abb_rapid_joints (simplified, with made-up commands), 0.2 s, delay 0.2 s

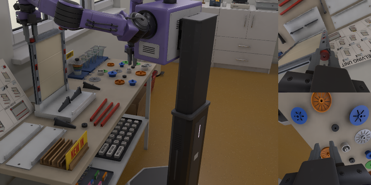R joints 124 -16 -12 110 -133 27 38, 444 -260 863, 1 0 -100, 100 0 1, 27. L joints 133 69 56 89 -35 -121 -138, 498 441 1154, 0 0 -100, 27 96 0, 25. Torso joints 822. Base. Camera -675 1284 1521, 51 -75 -41, -82 -58 3
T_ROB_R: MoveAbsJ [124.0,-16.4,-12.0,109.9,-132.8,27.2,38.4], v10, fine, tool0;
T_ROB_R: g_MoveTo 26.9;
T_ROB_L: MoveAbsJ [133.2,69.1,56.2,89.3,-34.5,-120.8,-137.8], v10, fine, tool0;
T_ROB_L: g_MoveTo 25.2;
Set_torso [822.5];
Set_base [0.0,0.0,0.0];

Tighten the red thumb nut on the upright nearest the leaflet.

T_ROB_L: MoveAbsJ [133.2,69.0,56.3,89.0,-34.3,-121.1,-138.3], v10, fine, tool0;
T_ROB_L: g_MoveTo 41.1;
